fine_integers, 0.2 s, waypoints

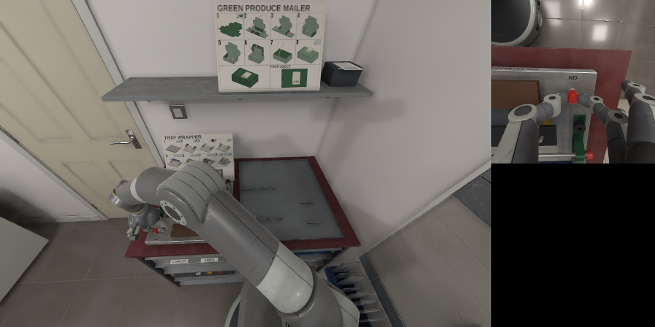R 314 613 73, 1 4 -100, -12 99 4, 15, tips 0 -21 175, 30 95 177, 0 17 176, -30 95 177. Base. Camera 22 165 817, 72 7 -69, 10 -99 0
31356,61340,7257,-1907,31229,664,1515,0,-2122,17453,3034,9462,17666,0,1722,17644,-3034,9463,17664,0,0,0

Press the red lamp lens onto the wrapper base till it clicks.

31161,61337,7131,-1908,31229,523,33,0,-46,16568,3034,9453,17673,0,-1460,16054,-3034,9454,17671,-2,2,2
